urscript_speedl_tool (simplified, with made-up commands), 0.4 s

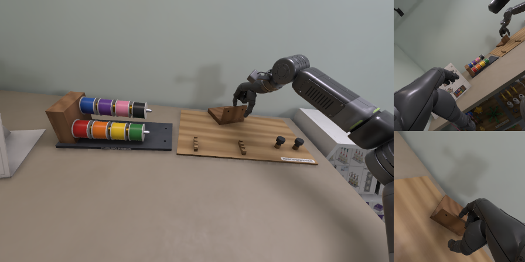R 205 283 565, -3 100 8, -41 -8 91, 37, tips 15 11 124, 15 83 125, 6 43 75, -10 40 66, -21 39 60. L -323 107 -179, 2 87 50, -3 50 -87, 96, tips 15 12 123, 21 -106 124, 4 -106 125, -13 -107 122, -28 -104 102. Base. Head -24 20. Camera 1174, 7 59 81, 99 -13 0

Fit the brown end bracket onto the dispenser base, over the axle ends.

right: speedl(in_tool([-0.001, -0.026, 0.004, 0.00, 0.00, 0.00]), a=5)
right: rq_move(159)
right: set_thumb([0.000, 0.000, 0.000])
right: set_index([0.000, 0.000, 0.000])
right: set_middle([0.000, 0.000, 0.000])
right: set_ring([0.000, 0.000, 0.000])
right: set_little([0.000, 0.000, 0.000])
left: speedl(in_tool([0.000, 0.000, 0.000, 0.00, 0.00, 0.00]), a=5)
left: rq_move(0)
left: set_thumb([0.000, 0.000, 0.000])
left: set_index([0.000, 0.000, 0.000])
left: set_middle([0.000, 0.000, 0.000])
left: set_ring([0.000, 0.000, 0.000])
left: set_little([0.000, 0.000, 0.000])
set_base([0.000, 0.000, 0.000])
set_head([0.00, 0.00])
